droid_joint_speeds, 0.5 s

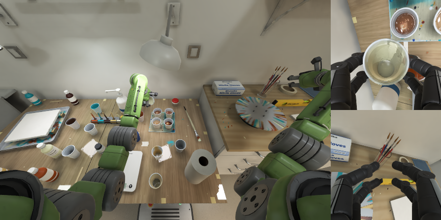R joints 50 37 64 20 46 -78 56, 626 -703 421, 79 -36 -50, -10 -88 47, 22, tips 18 -19 146, 18 19 146, -18 19 146, -18 -19 146. L joints -6 27 47 37 36 -110 32, 718 130 172, 36 -5 -93, -92 16 -36, 46, tips 19 31 146, 18 -31 147, -18 -29 146, -18 29 147. Torso joints 653. Base. Head 0 48. Camera 114 -3 747, 67 0 -75, 0 -100 0

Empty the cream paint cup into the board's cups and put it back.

[0.00, 0.01, -0.01, -0.01, 0.00, 0.01, -0.01, 0.83, 0.000, 0.000, 0.000, 0.000, 0.000, 0.000, 0.000, 0.000, 0.000, 0.000, 0.000, 0.000, 0.57, -0.44, 0.52, 0.20, 0.64, -0.12, 0.31, 0.75, 0.000, 0.000, 0.000, 0.000, 0.000, 0.000, 0.000, 0.000, 0.000, 0.000, 0.000, 0.000, 0.000, 0.000, 0.000, 0.000, 0.00, 0.00]
